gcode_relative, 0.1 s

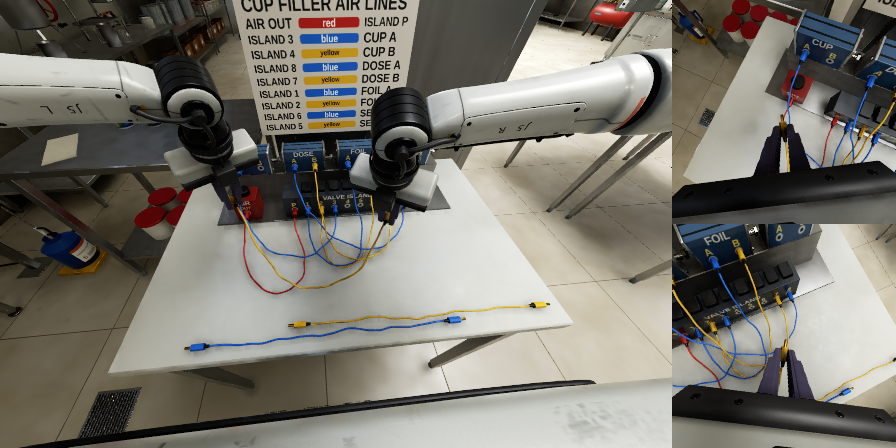R 463 -151 1002, 29 -19 -94, -54 -84 1, 13. L 528 188 1019, 28 19 -94, 54 -84 0, 13. Base. Head -5 50. Camera 147 -8 1369, 64 -6 -77, -9 -100 0

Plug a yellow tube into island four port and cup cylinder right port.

T1 G91 G1 X9.2 Y11.3 Z-4.5 A0.2 B0.1 C3.8 S0.0
T2 G91 G1 X14.2 Y-4.1 Z-0.7 A0.1 B-0.1 C-4.0 S0.2
